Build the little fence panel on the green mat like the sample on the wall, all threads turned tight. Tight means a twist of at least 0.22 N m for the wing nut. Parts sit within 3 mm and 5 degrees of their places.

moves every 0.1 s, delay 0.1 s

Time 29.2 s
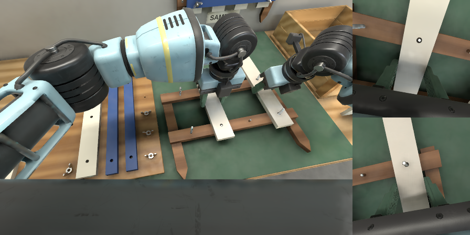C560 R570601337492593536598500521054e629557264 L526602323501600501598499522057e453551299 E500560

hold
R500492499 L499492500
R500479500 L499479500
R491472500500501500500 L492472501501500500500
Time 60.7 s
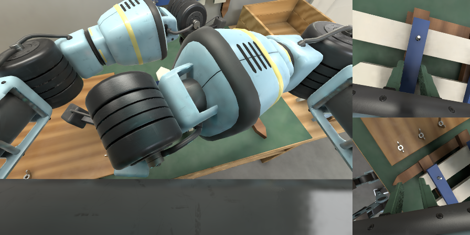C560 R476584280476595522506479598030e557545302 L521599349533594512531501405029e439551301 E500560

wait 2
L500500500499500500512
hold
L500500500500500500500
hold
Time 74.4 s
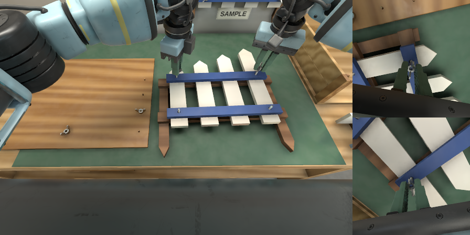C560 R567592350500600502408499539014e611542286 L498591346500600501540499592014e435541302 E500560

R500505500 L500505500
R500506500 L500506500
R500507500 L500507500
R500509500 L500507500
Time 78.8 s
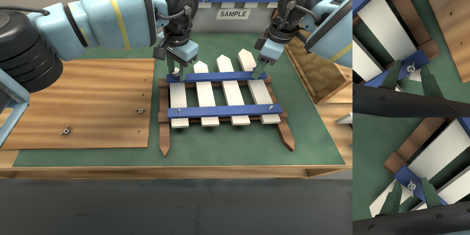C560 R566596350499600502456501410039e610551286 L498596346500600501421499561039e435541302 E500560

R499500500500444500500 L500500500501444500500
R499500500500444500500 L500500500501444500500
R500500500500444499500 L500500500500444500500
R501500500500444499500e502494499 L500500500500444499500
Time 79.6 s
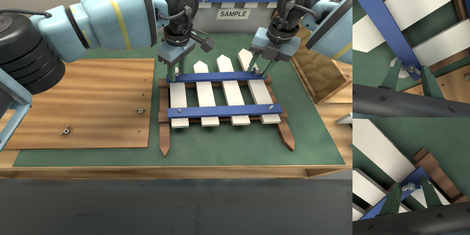C560 R566596350499600501593501463039e610548286 L498596346500600501444501417039e435542302 E500560

R500500500501444500500 L500500500501444500500e499497500
R500500500501444500500 L500500500500444500500
R500500500500444500500 L500499500500444499500
R500500500500444500500 L500500500500444500500
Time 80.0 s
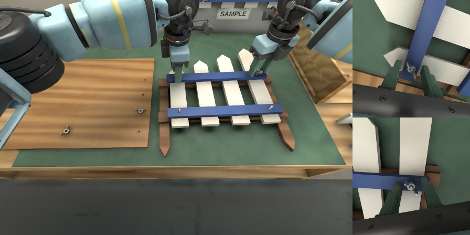C560 R566596350499600502590500543039e611547286 L498596346500600501524501403039e435541302 E500560

R500500500500444500500 L499500500501444500500
R500500500500444499500e500496500 L500500500501444500500
R500500500500444499500 L500500500500444500500
R499500500500444500500 L501500500500444500500
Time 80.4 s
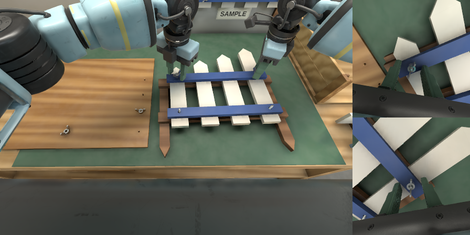C560 R567596350499600502529499596039e610546286 L498596346500600501588501452039e435542302 E500560

R500500500500444500500 L500501500500444500500
R501500500500444500500 L500500500501444500500
R500500500500444500500 L500500500501444500500
R500500500500444500500 L500500500500444500500
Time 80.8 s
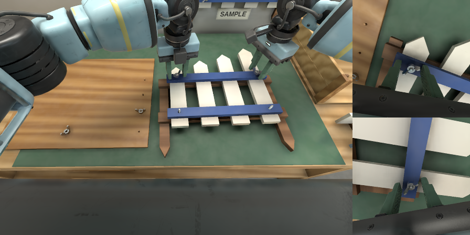C560 R566596350499600501450498586039e611546286 L498596346500600501595500532039e435543302 E500560

R500500500500444500500e501495500 L500500500500444499500
R500500500500444500500 L500500500500444500500
R500500500501448500461 L500500500500448500461
R500500500501469500500 L500499500500469500500
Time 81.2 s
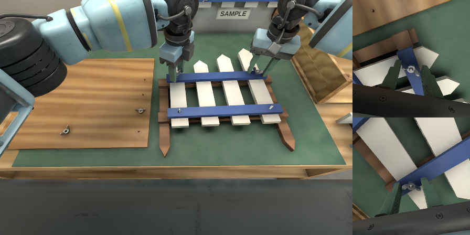C560 R566596350499600501402499521039e611544286 L498596346500600501541499591039e435544302 E500560

R500500500500493499500 L500500500500493500500
R500500500499511499500 L500500500500510500500
R500500500500522500500 L500501500500522500500
R499500500500536501500 L500501500500536500500
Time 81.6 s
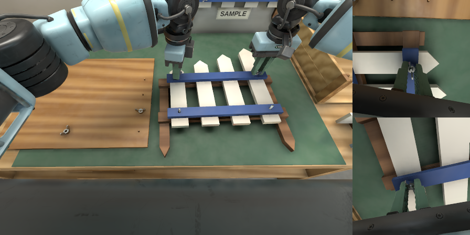C560 R567596350500600501400500501013e611544286 L498596346500600501521499598013e435544302 E500560

R499500500500548501500 L500501500500548500500
R499500500500553500500 L500500499500554500500
R499500500500554501500 L500500499500554500500
R499500501500555501500 L500500500500554500500
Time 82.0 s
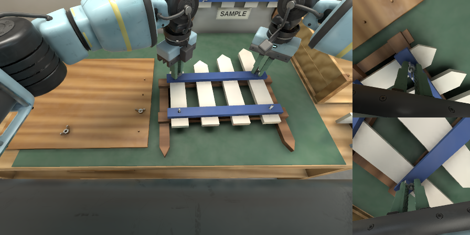C560 R566596350500600502420499560013e611545286 L498596346500600501575499566013e435543302 E500560

R500500500500555500500e500498500 L500500500500555500500
R500500500500555500500 L500500500500555501500
R500500500500555501500 L500500500500555501500
R500500500500555501500 L500500500499555500500
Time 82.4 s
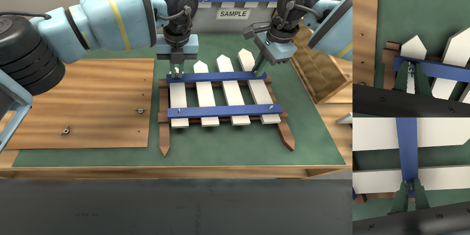C560 R566596350500600501488499599013e611545286 L498596346500600502600500492013e435543302 E500560

R500500501500554500500 L500500500499554500500
R500499501500555500500 L500500500500554500500
R500499500500555500500 L500500500500555500500
R500499500500555500500 L500500500500555501500
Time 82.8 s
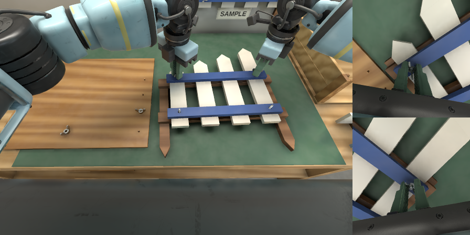C560 R566596350499600502564499577013e610546286 L498596346500600501563501422013e435542302 E500560

R500499500500555500500 L500500500500555501500
R500499500500555500500e500499500 L499500500500555500500
R500499500500554501500 L499500500500554500500
R500499500500555501500 L499500500500554500500
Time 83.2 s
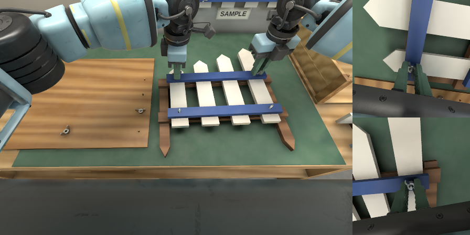C560 R566596350500600502600500507013e610547286 L499596346500600501487501401013e435542302 E500560

R501499500500555500500 L500500500500555501500
R501499500500555500500 L500500500500555501500
R501499500500555500500 L499500500499555501500
R500499500500554500500 L499500500499554501500
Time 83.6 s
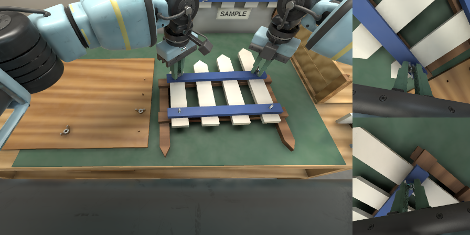C560 R566596350499600502574502433013e610548286 L499596346500600502419501441013e435541302 E500560

R500499500500555500500 L499500500500554501500
R500499500500555501500e500500500 L499500500500554500500
R500499500500554501500 L499500500500555500500
R500499500500555501500 L500500500500555501500
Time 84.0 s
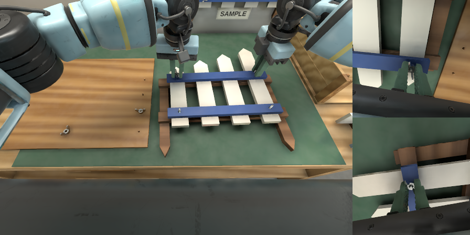C560 R566596350499600502503502400013e610550286 L498596346500600501401500516013e435541302 E500560

R500499500499552500500 L500500500500551501500
R500499500499532500500 L500500500500532500500
R500499500500512500500 L500500500500512500500
hold
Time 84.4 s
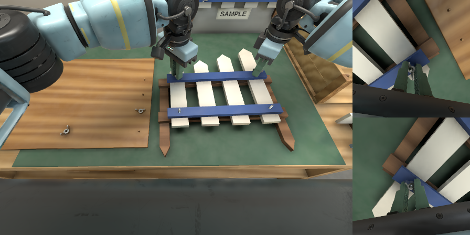C560 R566596350500600501440501420013e609551286 L498596346500600501433499574013e435541302 E500560

hold
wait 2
R500498499
hold
R500498500
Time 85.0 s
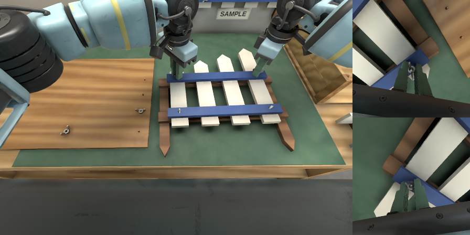C560 R566596350500600502438501422013e610551286 L498596346500600501435499576013e435541302 E500560

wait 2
R500499500500496500526 L500500500500496500526
R500499500500489500500 L500500500500489500500
R500499500500471500500 L500500500500472500500
R500501500500454500500 L500500500500455500500
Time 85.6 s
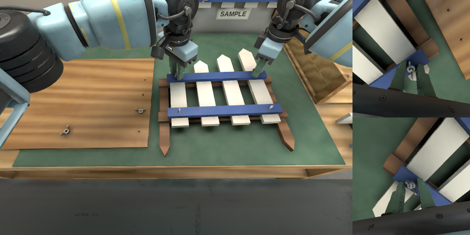C560 R566596350499600502444501417032e610550286 L498596346500600501429499571028e435541302 E500560

R500501500500446500500 L500500500500446500500
R500501500500444500500 L500500500500444500500
R500500500500444499500e501494500 L500500500500444500500
R501500500500444499500 L500501500501444500500
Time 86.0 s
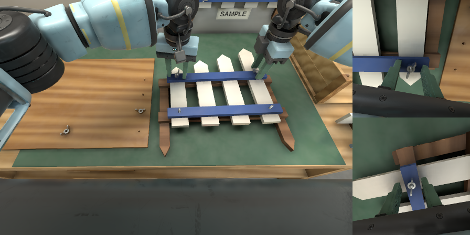C560 R566596350499600501514502401039e610550286 L498596346500600501400500505039e435541302 E500560

R500500500500444500500 L500501500501444500500
R500501499500444500500 L500500500500444499500
R500500500501444500500 L500500500500444499500
R500499500501444500500 L500500500500444500500e500497500
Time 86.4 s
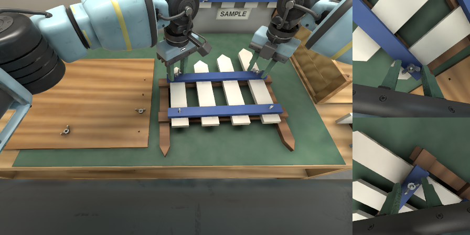C560 R566596350499600501583501444039e610548286 L499596346500600501429501430039e435542302 E500560

R500500500500444500500 L500500500500444500500
R500500500500445499500 L500499500501444500500
R500500500500444499500 L500500500501444500500
R500500500500444500500 L500500500500444500500
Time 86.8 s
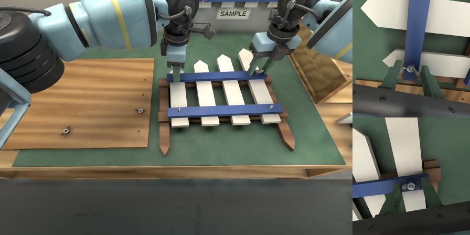C560 R566596350499600502598500522039e610547286 L498596346500600501503501400039e435541302 E500560

R500500500500444500500e501495500 L500500500500444499500
R500500500500444500500 L500500500500444500500
R499500500500444500500 L500500500500444500500
R500500500500444500500 L501500500501444500500
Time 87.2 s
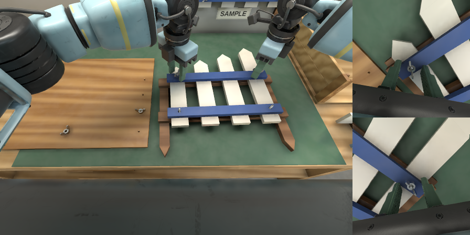C560 R566596350500600502549499587039e611546286 L498596346500600501576501435039e435542302 E500560

R500500500500444500500 L500500500501444500500
R500500500500444500500 L500500500500444500500
R500500500500444500500 L500500500500444499500
R500500500500444500500 L500500500500444500500
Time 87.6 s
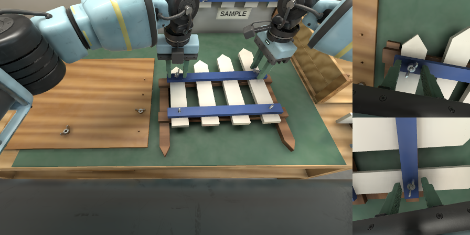C560 R566596350499600501469498595039e611545286 L499596346500600501599500512039e435542302 E500560

R500500500500444500500 L499500500500444500500
R500500500501444500500e501495500 L500500500500445500500
R500500500501444500500 L500500500500444500500
R500499500500445499500 L501500500501444500500
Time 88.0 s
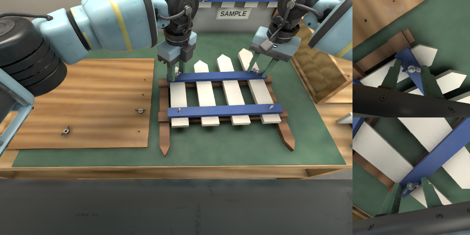C560 R566596350499600502409498541039e611544286 L498596346500600501558499581039e435543302 E500560

R500500500500444499500 L500500500501444500500
R500500500500448500461 L500500500500448500461
R500500500500469500500 L500500500500469500500
R500500500500493500500 L500500500500493500500
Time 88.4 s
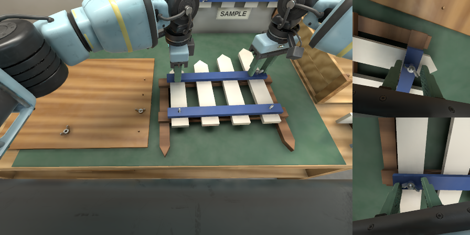C560 R566596350499600501407500463036e611544286 L499596346500600501482499598030e436544302 E500560

R501500500500510500500 L500500500500511500500
R500500500500522500500 L500500500500522500500
R500500500500536500500 L500500500500536500500
R500500500500548500500 L500500500499548500500
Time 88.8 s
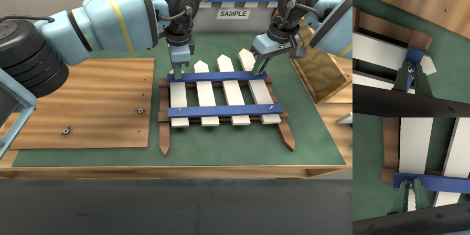C560 R567596350499600502405500470013e611544286 L499596346500600501489498599013e436544302 E500560

R499500500500553500500 L500500500499553500500
R499500500500555501500e500498500 L500500500500555500500
R499500500500555501500 L500500500500555500500
R499500500500555501500 L500500500500554500500
